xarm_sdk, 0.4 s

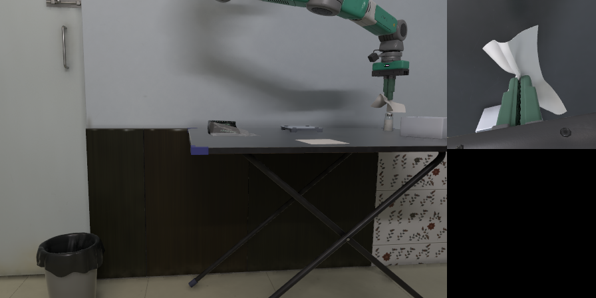R 603 -90 898, 0 0 -100, -40 92 0, 2. Base. Camera -258 -1187 874, 23 96 -13, 97 -23 1
arm.set_servo_cartesian([603.3, -89.7, 897.7, -179.9, 0.2, -156.3])
arm.set_gripper_position(15)
base.move(0.0, 0.0, 0.0)

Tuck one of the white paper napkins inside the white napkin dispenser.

arm.set_servo_cartesian([603.2, -90.7, 897.8, -179.9, 0.2, -156.3])
arm.set_gripper_position(27)
base.move(109.6, -13.0, 2.7)
